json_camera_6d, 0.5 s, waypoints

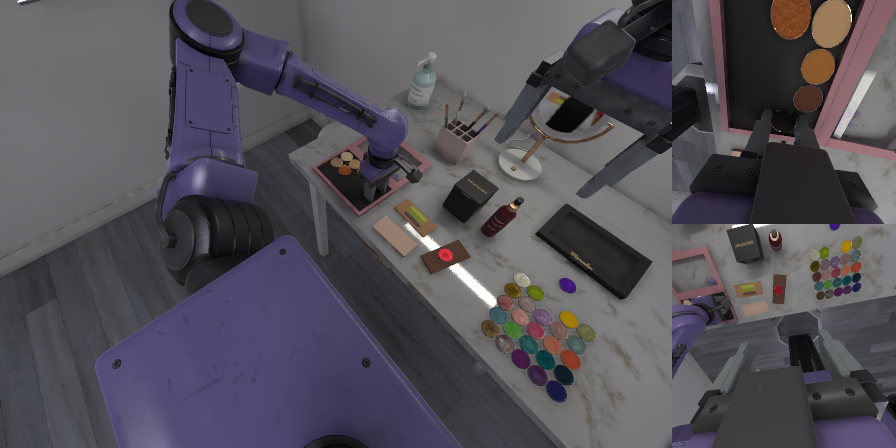R 243 -78 305, 0 49 87, 62 68 -39, 94. L 106 -89 721, 1 49 87, 79 -54 30, 35. Camera 599, 0 -49 -87
{"right": {"position": [0.243, -0.078, 0.305], "rotation": [0.784, -0.539, 0.307, 0.621, 0.682, -0.387], "gripper": 0.094}, "left": {"position": [0.106, -0.089, 0.721], "rotation": [-0.614, -0.684, 0.393, 0.789, -0.538, 0.296], "gripper": 0.035}}

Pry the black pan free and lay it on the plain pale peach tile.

{"right": {"position": [0.243, -0.078, 0.305], "rotation": [0.784, -0.540, 0.306, 0.621, 0.682, -0.387], "gripper": 0.094}, "left": {"position": [0.116, -0.075, 0.682], "rotation": [-0.547, -0.729, 0.412, 0.835, -0.507, 0.214], "gripper": 0.029}}
